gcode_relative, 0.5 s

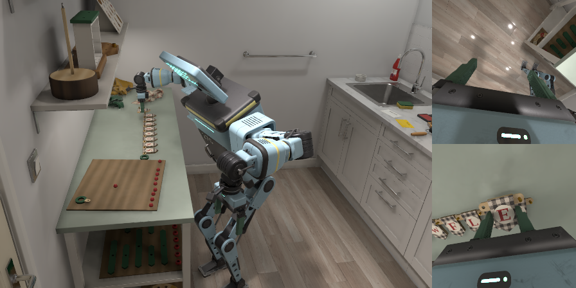R 169 -760 67, -1 1 -100, -41 -91 0, 47. L 428 579 214, 0 0 -100, 0 -100 0, 110. Base. Camera 985 1313 977, -50 -73 -47, -84 54 4

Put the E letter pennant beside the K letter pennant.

T1 G91 G1 X-66.3 Y-74.5 Z-21.1 A-0.1 B-0.2 C0.7 S36.8
